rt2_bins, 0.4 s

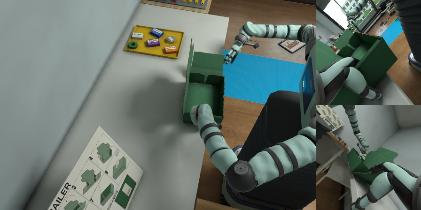R 388 -285 855, 24 54 -81, 33 74 59, 81, tips 13 -12 102, 18 91 104, 4 90 105. L 462 86 815, 0 2 -100, -3 100 1, 62, tips 12 -2 105, 17 -78 105, 3 -75 104. Base. Camera 485 774 1812, 15 -58 -80, -96 -27 1

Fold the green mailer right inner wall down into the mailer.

0 131 135 133 131 126 128 0 128 131 130 128 124 130 128 122 129 128 128 128 128 128 128 66 128 126 129 128 130 128 128 128 129 128 128 128
